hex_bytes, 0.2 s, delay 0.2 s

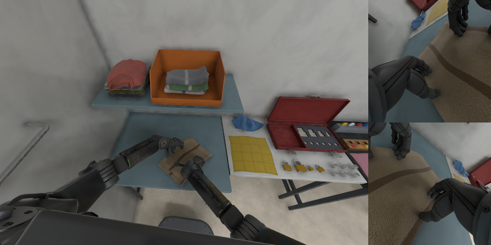R 65 759 300, 0 100 0, 51 0 86, 46, tips 13 10 104, 18 68 105, 3 68 105, -11 69 102, -23 71 92. L -42 761 403, 0 100 1, -82 0 -57, 46, tips 13 -10 105, 18 -68 105, 3 -69 105, -11 -69 102, -24 -71 92. Base. Head 7 50. Camera 1559, 0 77 64, 100 0 0

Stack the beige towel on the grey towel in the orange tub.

7F98048148008008006C58008008008008008008008128008008008008008008008008008008008008006E47F1800800800800800800800800800800800800800800800800800800800
